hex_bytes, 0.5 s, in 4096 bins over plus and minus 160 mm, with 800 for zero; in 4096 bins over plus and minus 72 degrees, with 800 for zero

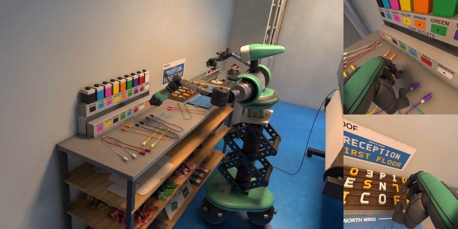R 378 528 2340, -26 96 1, -60 -17 78, 12, tips 17 28 107, 17 66 108, 6 43 75, -10 41 66, -22 39 60. L -50 646 1667, -24 93 28, 76 0 65, 13, tips 17 -28 107, 17 -67 108, 6 -44 74, -10 -41 66, -22 -39 60. Base. Camera 756, 4 39 92, 100 -9 0

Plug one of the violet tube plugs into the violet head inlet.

800800800800800800DFC800800800800800800800800800800800800800800800700746AC581C81C7BDDF9800800800800800800800800800800800800800800800800800800
